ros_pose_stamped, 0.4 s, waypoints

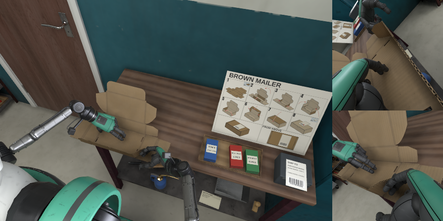R 374 -142 821, -33 80 -49, 94 30 -14, 42, tips 15 18 124, 23 74 126, 6 76 125, -10 40 66, -22 39 60. L 459 56 794, 18 -3 -98, 1 100 -3, 96, tips 16 13 122, 23 -103 125, 6 -106 126, -10 -40 66, -22 -39 59. Base. Camera -8 -387 1737, 58 21 -79, 33 -95 -1
right_pose: {position: {x: 0.3744, y: -0.1424, z: 0.8207}, orientation: {x: -0.540, y: -0.675, z: -0.244, w: 0.439}}
right_gripper: {position: 0.0422}
right_thumb: {thumb_x: 0.0150, thumb_y: 0.0179, thumb_z: 0.1244}
right_index: {index_x: 0.0234, index_y: 0.0744, index_z: 0.1256}
right_middle: {middle_x: 0.0060, middle_y: 0.0758, middle_z: 0.1250}
right_ring: {ring_x: -0.0100, ring_y: 0.0399, ring_z: 0.0659}
right_little: {little_x: -0.0215, little_y: 0.0387, little_z: 0.0595}
left_pose: {position: {x: 0.4592, y: 0.0557, z: 0.7942}, orientation: {x: 0.003, y: 0.996, z: -0.016, w: 0.088}}
left_gripper: {position: 0.0960}
left_thumb: {thumb_x: 0.0157, thumb_y: 0.0131, thumb_z: 0.1225}
left_index: {index_x: 0.0234, index_y: -0.1033, index_z: 0.1249}
left_middle: {middle_x: 0.0064, middle_y: -0.1058, middle_z: 0.1255}
left_ring: {ring_x: -0.0102, ring_y: -0.0400, ring_z: 0.0664}
left_little: {little_x: -0.0215, little_y: -0.0393, little_z: 0.0594}
base: {forward: 0.0000, left: 0.0000, turn_left: 0.000}

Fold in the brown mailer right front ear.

right_pose: {position: {x: 0.3936, y: -0.1027, z: 0.8223}, orientation: {x: -0.588, y: -0.636, z: -0.276, w: 0.417}}
right_gripper: {position: 0.0431}
right_thumb: {thumb_x: 0.0155, thumb_y: 0.0180, thumb_z: 0.1239}
right_index: {index_x: 0.0242, index_y: 0.0768, index_z: 0.1254}
right_middle: {middle_x: 0.0060, middle_y: 0.0760, middle_z: 0.1251}
right_ring: {ring_x: -0.0101, ring_y: 0.0401, ring_z: 0.0656}
right_little: {little_x: -0.0210, little_y: 0.0388, little_z: 0.0590}
left_pose: {position: {x: 0.4564, y: 0.0582, z: 0.7781}, orientation: {x: 0.005, y: 0.997, z: 0.000, w: 0.079}}
left_gripper: {position: 0.0876}
left_thumb: {thumb_x: 0.0207, thumb_y: 0.0081, thumb_z: 0.1245}
left_index: {index_x: 0.0235, index_y: -0.0970, index_z: 0.1269}
left_middle: {middle_x: 0.0086, middle_y: -0.1059, middle_z: 0.1267}
left_ring: {ring_x: -0.0103, ring_y: -0.0398, ring_z: 0.0669}
left_little: {little_x: -0.0212, little_y: -0.0394, little_z: 0.0594}
base: {forward: 0.0001, left: 0.0002, turn_left: 0.000}
